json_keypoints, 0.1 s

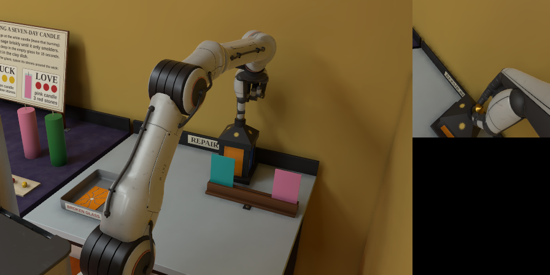R 787 102 1098, -2 2 -100, 89 46 -1, 8, tips 22 46 176, 22 89 178, 9 62 93, -14 58 82, -30 58 74. Base. Camera -410 -451 1667, 77 44 -45, 51 -86 4
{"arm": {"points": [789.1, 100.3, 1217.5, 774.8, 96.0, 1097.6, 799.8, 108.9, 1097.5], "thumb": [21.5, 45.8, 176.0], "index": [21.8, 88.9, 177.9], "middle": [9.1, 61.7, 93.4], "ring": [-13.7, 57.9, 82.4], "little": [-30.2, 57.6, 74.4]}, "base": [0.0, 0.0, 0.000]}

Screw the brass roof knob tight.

{"arm": {"points": [787.9, 101.1, 1217.5, 776.9, 99.5, 1097.6, 796.3, 104.6, 1097.5], "thumb": [22.4, 58.6, 173.1], "index": [23.9, 73.4, 173.2], "middle": [9.1, 62.7, 90.4], "ring": [-14.7, 59.9, 80.4], "little": [-30.1, 58.2, 72.9]}, "base": [0.0, -0.1, 0.000]}
